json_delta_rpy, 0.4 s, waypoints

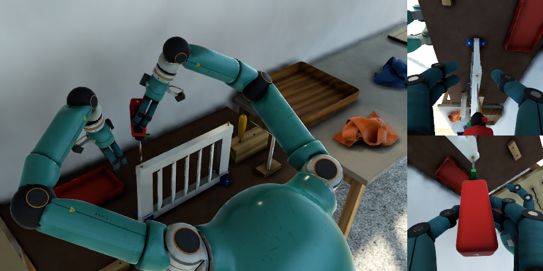R 490 95 1195, 24 35 -90, -82 58 1, 36, tips 0 -26 145, 12 27 146, -12 27 146. L 471 197 1098, 4 -31 -95, 100 9 1, 48, tips 0 33 146, 12 -32 146, -12 -32 146. Base. Camera -460 610 1935, 63 -50 -60, -59 -81 6

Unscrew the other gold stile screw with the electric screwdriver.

{"right": {"position": {"x": 0.3, "y": -3.5, "z": -4.8}, "rotation": {"roll": 1.1, "pitch": -0.3, "yaw": 0.0}, "grip": 0.17, "thumb": {"thumb_x": 0.0, "thumb_y": 28.1, "thumb_z": -11.5}, "index": {"index_x": 0.0, "index_y": -23.0, "index_z": -7.6}, "middle": {"middle_x": 0.0, "middle_y": -23.0, "middle_z": -7.7}}, "left": {"position": {"x": 0.0, "y": 0.2, "z": -0.1}, "thumb": {"thumb_x": 0.0, "thumb_y": -0.3, "thumb_z": 0.1}, "index": {"index_x": 0.0, "index_y": -0.3, "index_z": 0.1}, "middle": {"middle_x": 0.0, "middle_y": -0.3, "middle_z": 0.1}}}
